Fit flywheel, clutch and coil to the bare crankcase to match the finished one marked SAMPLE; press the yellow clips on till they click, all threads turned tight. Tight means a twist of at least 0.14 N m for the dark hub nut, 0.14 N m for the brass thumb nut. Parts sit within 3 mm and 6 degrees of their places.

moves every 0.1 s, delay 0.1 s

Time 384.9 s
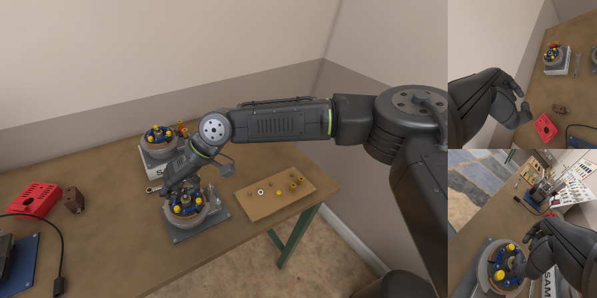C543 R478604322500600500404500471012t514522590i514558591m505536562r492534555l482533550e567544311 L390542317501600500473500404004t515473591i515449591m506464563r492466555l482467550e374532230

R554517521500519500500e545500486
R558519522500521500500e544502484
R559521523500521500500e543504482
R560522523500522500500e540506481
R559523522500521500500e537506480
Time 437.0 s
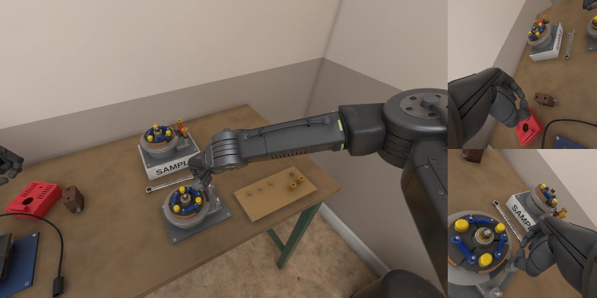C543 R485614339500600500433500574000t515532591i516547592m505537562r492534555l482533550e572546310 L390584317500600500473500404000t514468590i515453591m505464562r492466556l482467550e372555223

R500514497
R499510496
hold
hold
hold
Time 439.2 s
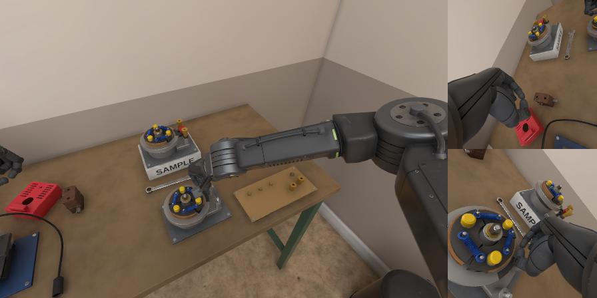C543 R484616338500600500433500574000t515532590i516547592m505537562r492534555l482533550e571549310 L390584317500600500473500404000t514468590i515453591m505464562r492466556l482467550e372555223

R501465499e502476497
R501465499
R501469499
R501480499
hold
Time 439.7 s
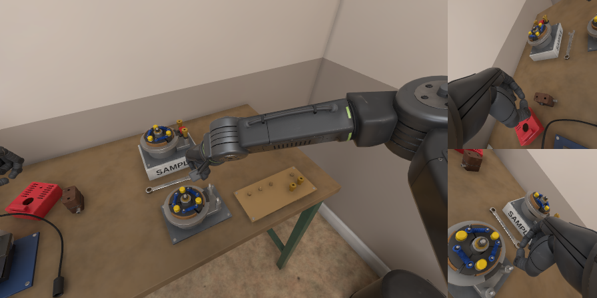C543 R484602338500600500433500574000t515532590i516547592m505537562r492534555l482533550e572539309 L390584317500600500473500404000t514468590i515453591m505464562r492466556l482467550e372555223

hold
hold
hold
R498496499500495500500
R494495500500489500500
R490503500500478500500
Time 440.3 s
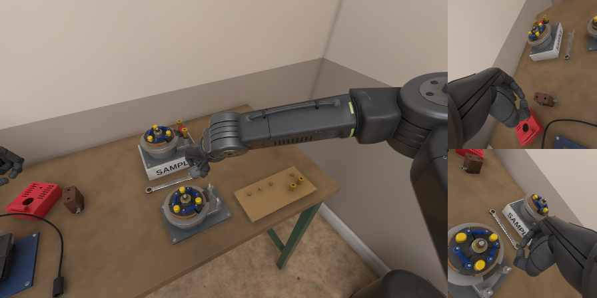C543 R484601338500600500431500572000t515532590i516547592m505537562r492534555l482533550e572539309 L390584317500600500473500404000t514468590i515453591m505464562r492466556l482467550e372555223

R487515500500470500500
R488522500500469501500
R491521500500473501500
R495514499501483501500e496511502 L502499499
R498507499501491501500
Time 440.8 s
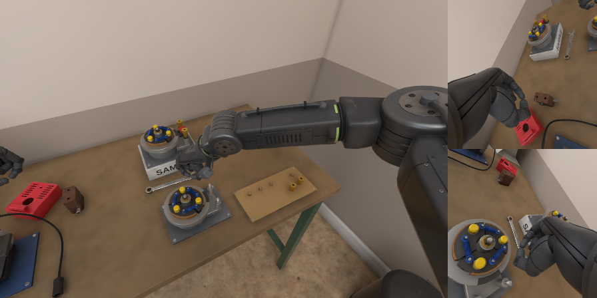C543 R478608338500600500408500539000t515532590i516547592m505537562r492534555l482533550e570545310 L390584317500600500473500404000t514468590i515453591m505464562r492466556l482467550e372555223

hold
hold
L501499499
hold
R501503498
R500509496
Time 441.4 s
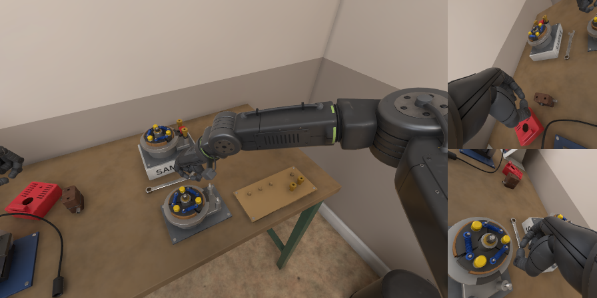C543 R478608339500600501407500536000t515532590i516547592m505537562r492534555l482533550e570545310 L390584317500600500473500404000t514468590i515453591m505464562r492466556l482467550e372555223

R499514495
R499517496
R499516497
R499512496
R499507496500500500500
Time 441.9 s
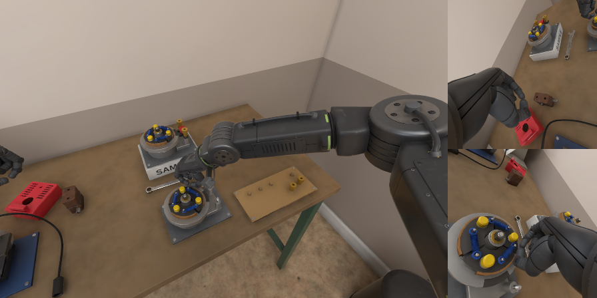C543 R478615337500600501407500537000t515532590i516547592m505537562r492534555l482533550e569548311 L390584317500600500473500404000t514468590i515453591m505464562r492466556l482467550e372555223

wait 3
Rt499500500
hold
R500499498
R500499497
hold
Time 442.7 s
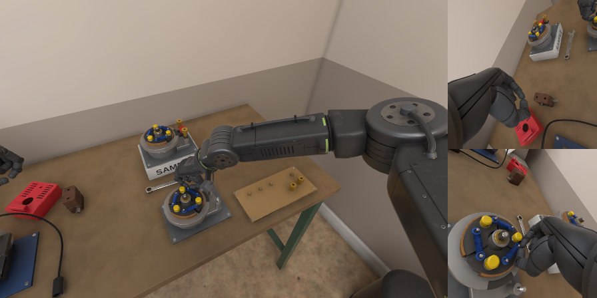C543 R477616337500600500407500537000t514532590i516547592m505537562r492534555l482533550e568549311 L390584317500600500473500404000t514468590i515453591m505464562r492466556l482467550e372555223

R500500497t501500500
hold
hold
hold
R502497500
R503494502
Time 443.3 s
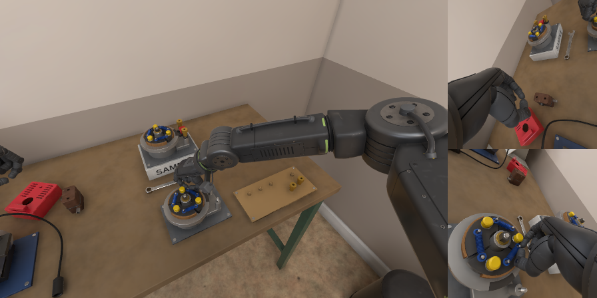C543 R477616336500600500407500537000t514532590i516547592m505537562r492534555l482533550e568549311 L390584317500600500473500404000t514468590i515453591m505464562r492466556l482467550e372555223

R503488502
R502481501
R502475500e500485499
R502471499
R501471500
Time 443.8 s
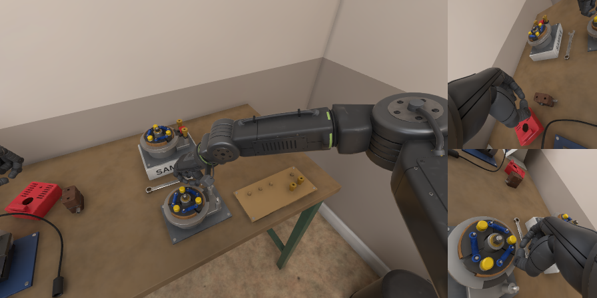C543 R477610337500600501407500536000t515532590i516547592m505537562r492534555l482533550e569544310 L390584317500600500473500404000t514468590i515453591m505464562r492466556l482467550e372555223

R501474499
R501482499
hold
hold
hold
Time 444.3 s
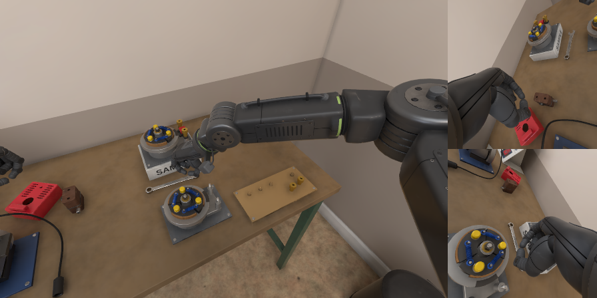C543 R478602337500600500407500537000t515532590i516547592m505537562r492534555l482533550e570541310 L390584317500600500473500404000t514468590i515453591m505464562r492466556l482467550e372555223

hold
Lt500501501i499499502
Lt500508507i498490509
Lt500520514i497475514
Lt498534513i496465510
Lt500534506i499470503
Lt499521499
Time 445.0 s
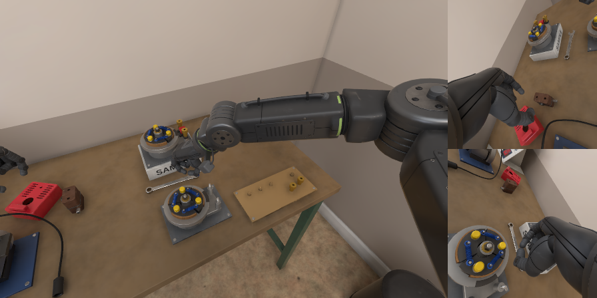C543 R478602337500600500407500537000t515532590i516547592m505537562r492534555l482533550e570541310 L390584317500600500473500404028t514487604i512428606m505464562r492466556l482467550e372555223

Lt500511497i502494498
hold
hold
Lt499501500i500497499
hold
hold
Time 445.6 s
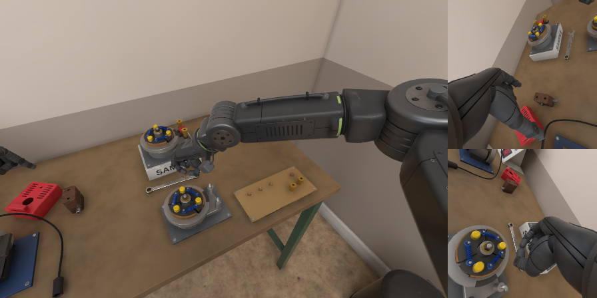C543 R478602337500600500407500537000t515532590i516547592m505537562r492534555l482533550e570541310 L390584317500600500473500404059t513511603i513414605m505464562r492466556l482467550e372555223

hold
Re499500500 Le500493500
Re499500500 Le500489499
Re499500500 Le500485499
Le501485499
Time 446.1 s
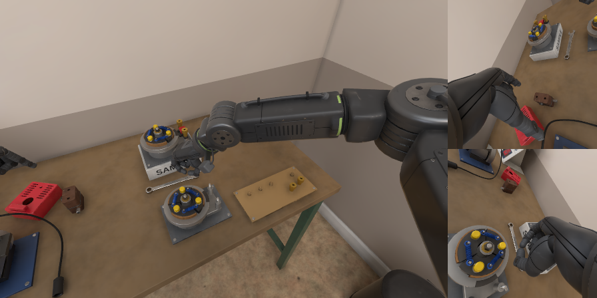C543 R478602337500600500407500537000t515532590i516547592m505537562r492534555l482533550e570541310 L390584317500600500473500404060t512510603i513412604m505464562r492466556l482467550e372552222

Re499499500 Le501484499
Le501485498
Le502482500
Le502480500
Le502480499
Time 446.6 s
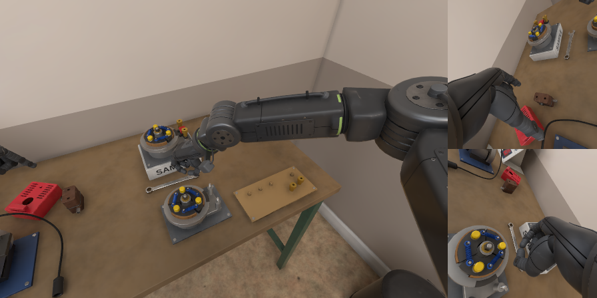C543 R478601337500600500407500537000t515532590i516547592m505537562r492534555l482533550e570540310 L390584317500600500473500404060t512510603i513412604m505464562r492466556l482467550e373544221

R501499499 Le503477500
Le504475500
Le506470502
Le508466503
Le510462505
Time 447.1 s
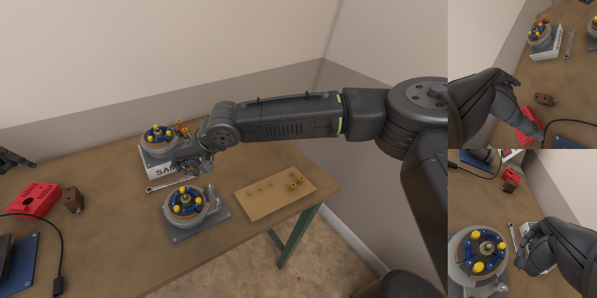C543 R478602337500600500407500537000t515532590i516547592m505537562r492534555l482533550e570541310 L390584317500600500473500404060t512510603i513412604m505464562r492466556l482467550e374536221

Le513460507
Lt501496501i500501500e515459509
R508499498500502500500 L505495500500506500500t500489501i499507501e509476508
R517497498500503500500 L510489500500514500500t500484501i499512501e500498506
R529496496500505500500 L517486501500524500500t500487500i500510500e491520507
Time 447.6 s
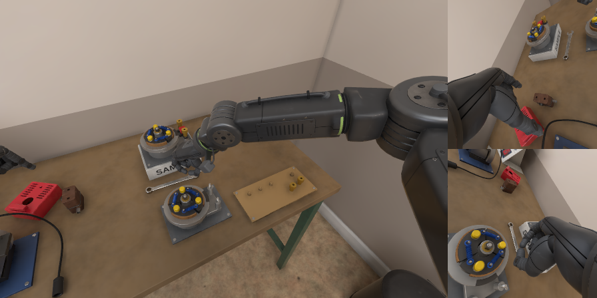C543 R479601337500600500407500538000t515532590i516547592m505537562r492534555l482533550e572540309 L391583317500600500467500406045t513500605i512421607m505464562r492466556l482467550e379520224

R539494495500507500500 L522487501501533500500t500489500e486534512
R549493494500509500500 L525489502501539500500t500488500i500506499e484542520
R557492494500511500500 L528491502500541500500t500494500i500509499e484550528
R562492493500512500500 L526492502500540500500t500496500i500510500e489543534
R563492493499512500500 L524492501500538500500t500498500i500505500e497517533
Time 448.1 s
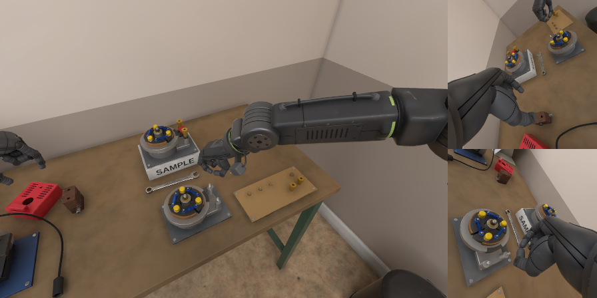C543 R497599335500600501412499548000t515532590i516547592m505537562r492534555l482533550e585538304 L400579319500600500428500431026t513487605i513433605m505464562r492466556l482467550e374532229

R564492492499512500500 L523493500500537499500t500501500i500501500e505488532
R566491492499512499500 L526492501500539499500t501493499i501507499m500500499r500500499
R568491492500512499500 L528492502500540499500t500501500i500501500m500499500
R570491492500513499500 L529492503500541499500t500493499i500507499m500500499
R570491492499513499500 L529492503500541499500t500501500i500498500m500500501
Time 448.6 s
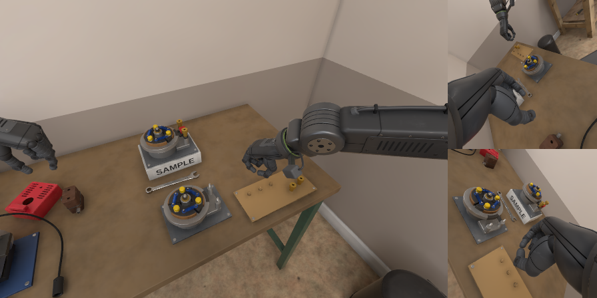C543 R524596333500600501422499563000t515532590i516547592m505537562r492534555l482533550e607538289 L410575319500600500402500481020t513484604i513439605m505463562r492466555l482467550e375530243

R570491492499513499500 L529492503500542499500i500498500r500500501e529465544
R570491492499513499500 L524494502500535500500e536456538
R571491492500513500500 L516496501500522500500e529464525
R571491492500513500500 L507497500501510500500e516480512
R570490491500513499500
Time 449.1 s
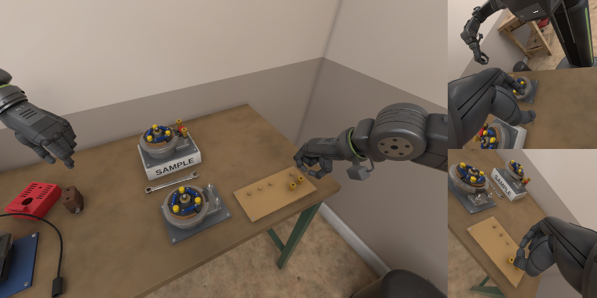C543 R552592330500600501436499577000t515532590i516547592m505537562r492534555l482533550e623544265 L419573321500600499404500529020t513484604i513438605m505463563r492466556l482467550e386515259

R569490491499513499500
R569490492499514499500
R569491493499513499500
R567492493500513499500 L500500499
R562492493500512499500
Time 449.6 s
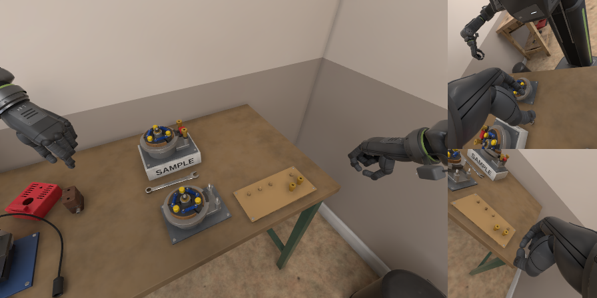C543 R584588327500600501453499588000t515532590i516547592m505537562r492534555l482533550e630553241 L419573321500600500405500530020t513484604i513438605m505463563r492466556l482467550e387514260

R555493493500511499500e500513476
R547493494499509499500e499512485
R538495495499507499500
R527496497500505500500
R515498498
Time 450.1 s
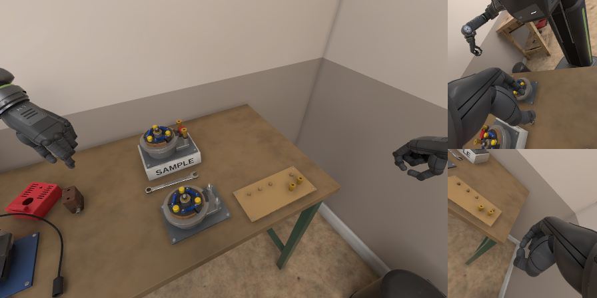C543 R602586325500600500464500593000t515532590i516547592m505537562r492534555l482533550e630558234 L419573321500600500405500530020t513484604i513438605m505463563r492466556l482467550e387514260

hold
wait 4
R499499499
R498499498 L499500498
hold
hold
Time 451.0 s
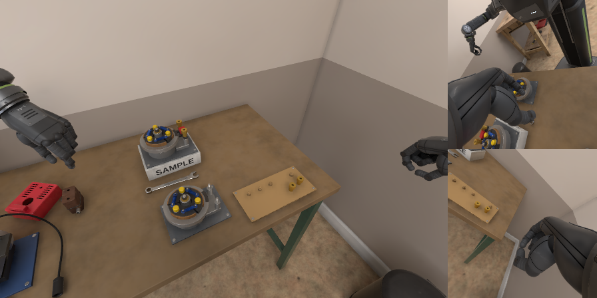C543 R604586325500600500465500594000t515532590i516547592m505537562r492534555l482533550e630559233 L419573321500600500405500530020t513484604i513438605m505463563r492466556l482467550e387514260

hold
hold
B499502500
B497508500
B494518500
B491529500
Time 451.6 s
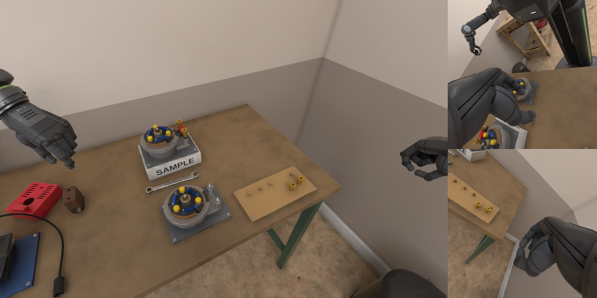C543 R604586325500600500465500594000t515532590i516547592m505537562r492534555l482533550e627559232 L419573321500600500405500530020t513484604i513438605m505463563r492466556l482467550e385514259

R495497498500500499500 B488539500
B486547500
B484554500
B482559499
R500499499 B480563499
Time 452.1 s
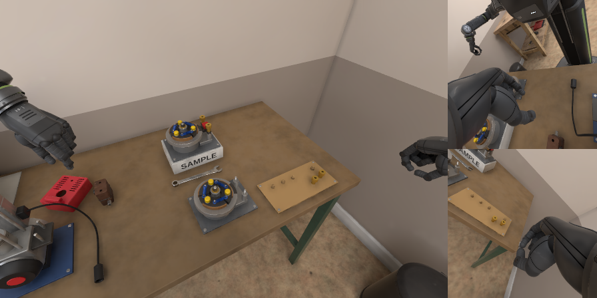C543 R604586325500600500465500594000t515532590i516547592m505537562r492534555l482533550e629558233 L419573321500600500405500530021t513484604i513438605m505463563r492466556l482467550e387514259

B480565500
B480565500
B480563500
B481560500
B483555500
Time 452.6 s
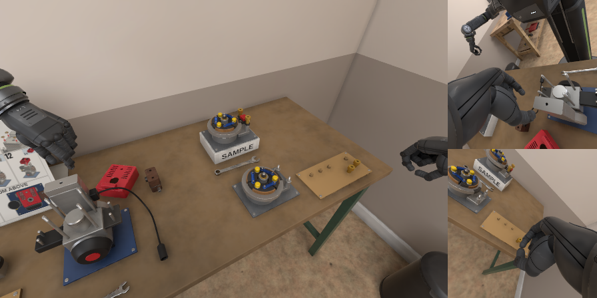C543 R604585325501600500465500594000t515532590i516547592m505537562r492534555l482533550e630558233 L419573321500600500405500530021t513484604i513438605m505463563r492466556l482467550e388514260

B485549499
B487541500
B490532500
B493522500
B497511500
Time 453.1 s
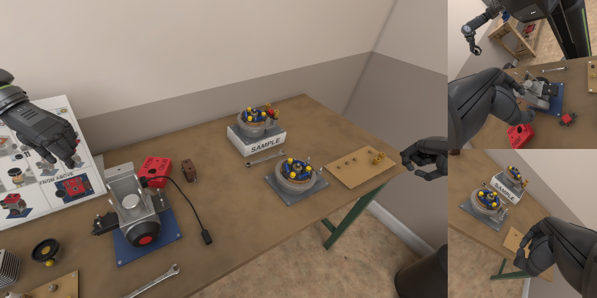C543 R605585325501600500465500594000t515532590i516547592m505537562r492534555l482533550e630558233 L420574321500600500405500530021t513484604i513438605m505463563r492466556l482467550e388514260

hold
hold
hold
hold
hold
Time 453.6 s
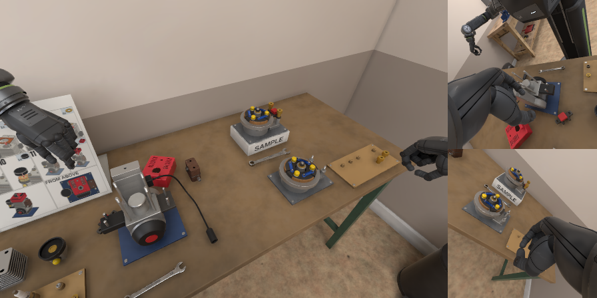C543 R604586325500600500465500594000t515532590i516547592m505537562r492534555l482533550e629558233 L419573321500600500405500530021t513484604i513438605m505463563r492466556l482467550e387514259

hold
hold
L500501499
L500509499
L500520498
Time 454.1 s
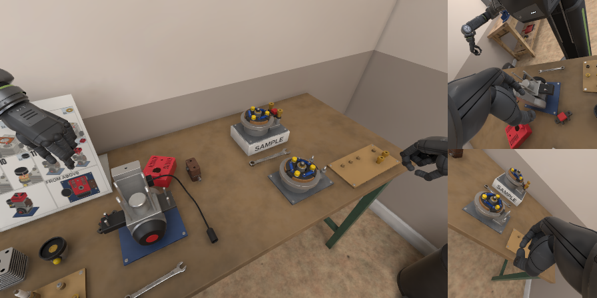C543 R604586325500600500465500594000t515532590i516547592m505537562r492534555l482533550e630558233 L419573321500600500405500530021t513484604i513438605m505463563r492466556l482467550e387514260

L500532498
L500542498
L500552498
L500560498
L500563498
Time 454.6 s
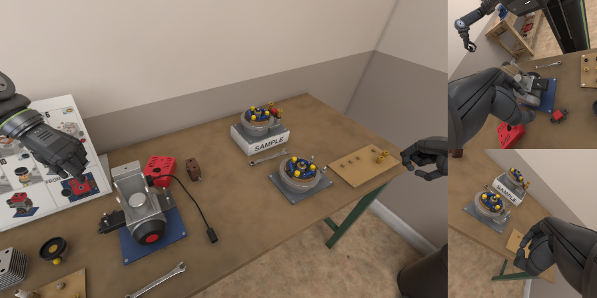C543 R604586325500600500465500594000t515532590i516547592m505537562r492534555l482533550e630558233 L419587321500600500405500530021t513484604i513438605m505463563r492466556l482467550e385519262

L500563498
L500557497
L500550497
L500540498
L500531498
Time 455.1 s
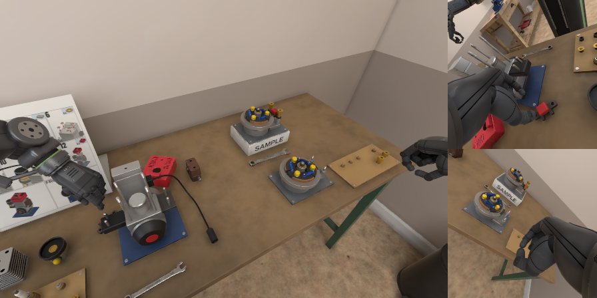C543 R604586325500600500465500594000t515532590i516547592m505537562r492534555l482533550e630558233 L420614320500600500405500530021t513484604i513438605m505463563r492466556l482467550e385532270

L500519498
hold
hold
L500499499500500500500
hold
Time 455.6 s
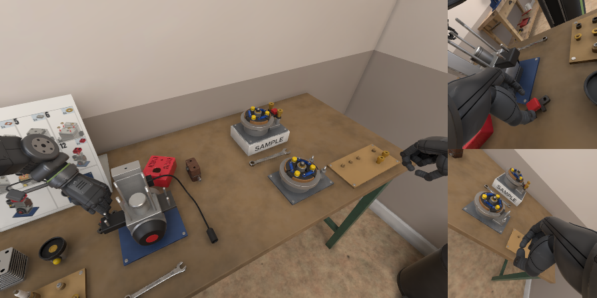C543 R604586325500600500465500594000t515532590i516547592m505537562r492534555l482533550e630558233 L420621320500600500405500530021t513484604i513438605m505463563r492466556l482467550e385534272

L500499500
hold
L501502500
L502507500
L503512500
L502516500
L502517500
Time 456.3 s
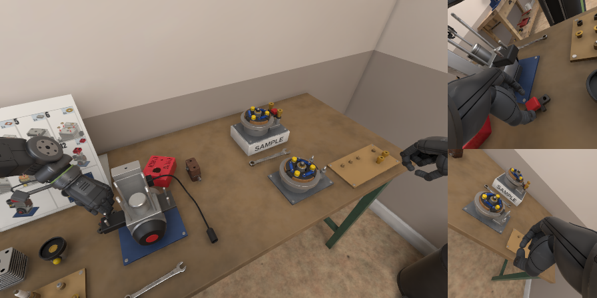C543 R604586325500600500465500594000t515532590i516547592m505537562r492534555l482533550e630558233 L420624320500600500405500530021t513484604i513438605m505463563r492466556l482467550e385536274

L501514499
L501510499
hold
hold
hold
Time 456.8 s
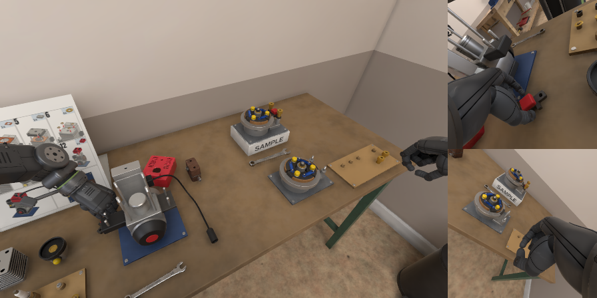C543 R604586325500600500465500594000t515532590i516547592m505537562r492534555l482533550e630558233 L421628320500600500405500530021t513484604i513438605m505463563r492466556l482467550e386538275

hold
Lt500496500i500504500
hold
Lt500496500
Lt500497500i500504500
Lt500497500
Lt500497500i500504500
Lt500497500i500504500
Lt500497500i500504500
Lt500499500i500501500
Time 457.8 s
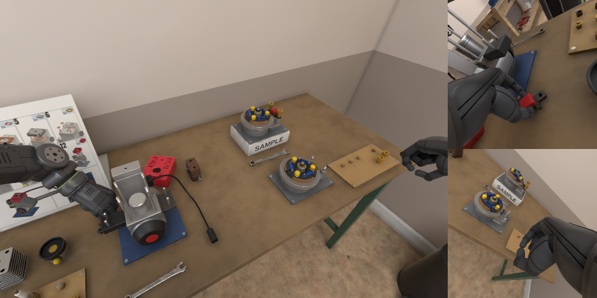C543 R604586325500600500465500594000t515532590i516547592m505537562r492534555l482533550e630558233 L421628320500600500405500530010t513477604i513445606m505463563r492466556l482467550e386538275

Lt500493498i501506498m500500498r500500498l501500499
Lt501488496i502512496m500500497l501500498
Lt501486496i502513496r500500497
Lt501486496i502514496m500500497l501500498
Lm500500497r500500498l500500498
Lr500500498l500500498
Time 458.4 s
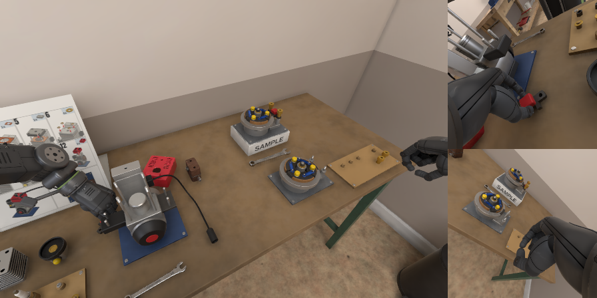C543 R604586325500600500465500594000t515532590i516547592m505537562r492534555l482533550e630558233 L421628320500600500405500530008t513476604i514446605m505463558r492467553l483467547e386538275

Lm500500497r500500498l500500498
hold
Lm500500498r500500498l500499498
L499499499m500500498r500500498
L499494499
L499487499
L500477499m500499498r499499499l500499499e499487494
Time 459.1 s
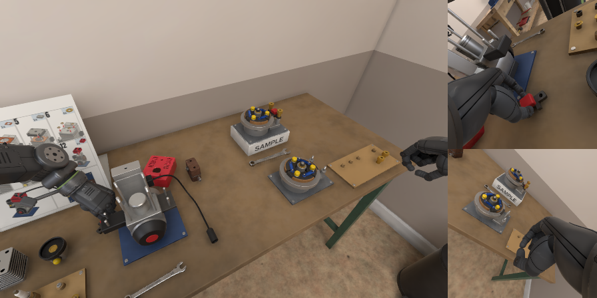C543 R604586325500600500465500594000t515532590i516547592m505537562r492534555l482533550e630558233 L421628320500600500405500530008t513476604i514446605m505463554r492467549l482466544e386538275

L500469499e499482491
L500459499
L500450499500499500500
L500441499500494500500t502486496r500499499
L500435499500488500500e490483469
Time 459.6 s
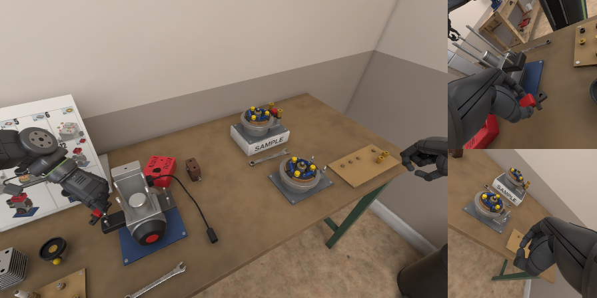C543 R604586325500600500465500594000t515532590i516547592m505537562r492534555l482533550e630558233 L421612320500600500404500529009t513476604i514446605m505462552r491466548l482465543e384529268

L502432500499479500500e488486464
L506431501499473500500e488491463
L513432504499468500500e492488467
L522436507500467500500e497486476
L535446512500466499500e505480488
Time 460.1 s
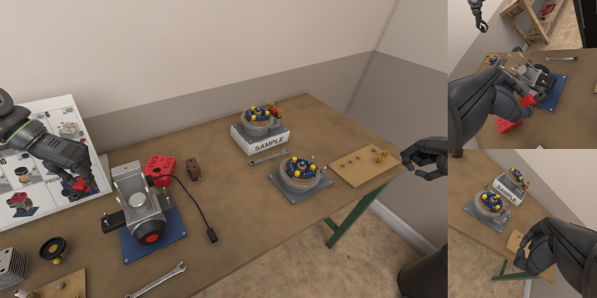C543 R604585325500600500465500594000t515532590i516547592m505537562r492534555l482533550e630558233 L423584322499600500400499496009t513476604i514446605m505462552r491465548l482465543e380523254

L546458516500466499500e514472500
L555474519500466499500e521469511
L560487521500467499500e529463519
L559496521500469499500e534464524
L555500519501472499500e538465525
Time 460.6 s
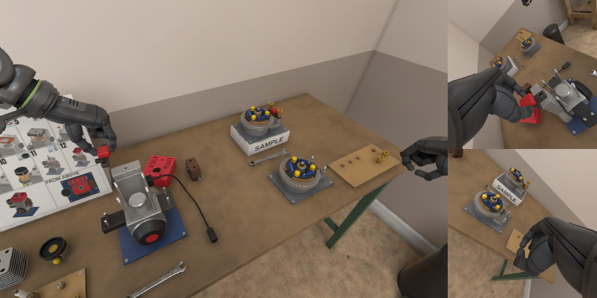C543 R604586325500600500465500594000t515532590i516547592m505537562r492534555l482533550e630558233 L444570329499600499414499449009t513476604i514446605m505462552r491465548l482465543e389510258

L546503516501476499500e538471523
L538505512501481499500e535475519
L524505507501488499500
hold
hold
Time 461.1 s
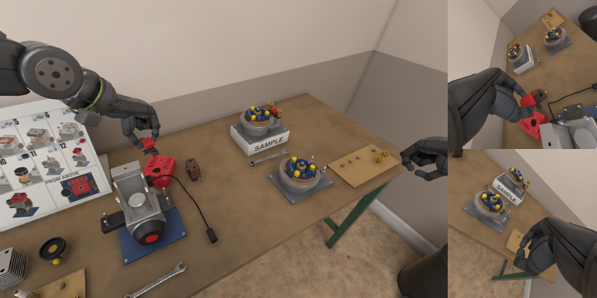C543 R604586325500600500465500594000t515532590i516547592m505537562r492534555l482533550e629558233 L459571335499600499432499427009t513476604i514446605m505462552r491465548l482465543e401501264

hold
hold
hold
B501498498
B504490493
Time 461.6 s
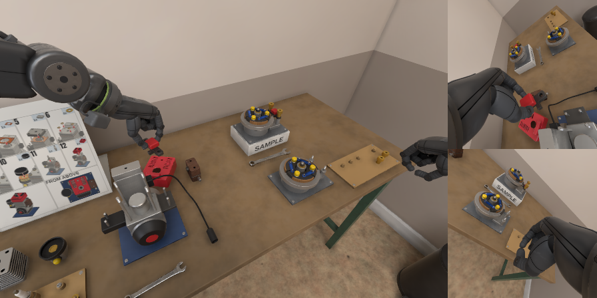C543 R604586325500600500465500594000t515532590i516547592m505537562r492534555l482533550e630558233 L461572335500600500433500426009t513476604i514446605m505462552r491465548l482465543e402500265

B509480486
B514469478
B518460471
Lt503487496i501514495r500499499 B521451465
B524445461
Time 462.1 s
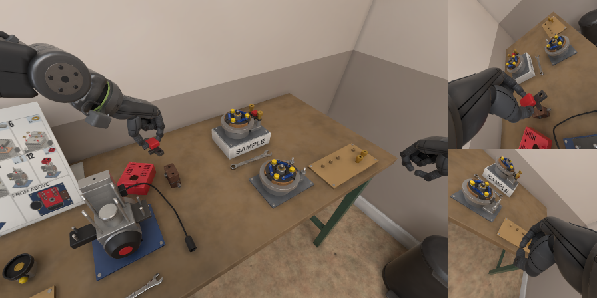C543 R605586325501600500465500594000t515532590i516547592m505537562r492534555l482533550e631558233 L461572336500600500433500426009t513476604i514446605m505462552r491465548l482465543e403500265

B525441458
B526440457
B526439457
Lt499486496 B525441458
B523445461
